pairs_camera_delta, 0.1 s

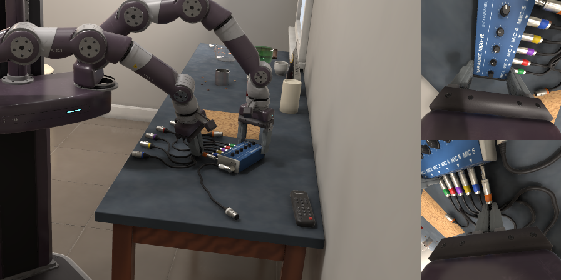R -38 29 1792, 17 75 64, -55 61 -58, 7. L 129 17 1829, -7 93 36, -84 -26 49, 70. Camera 701, 8 -93 -36

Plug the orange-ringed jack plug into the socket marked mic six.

R: position x=+10 y=+7 z=-5 rotation rx=-0.9 ry=+0.8 rz=-1.3 grip=-7 | L: position x=-4 y=+0 z=+2 rotation rx=+0.3 ry=+3.0 rz=+2.4 grip=-10
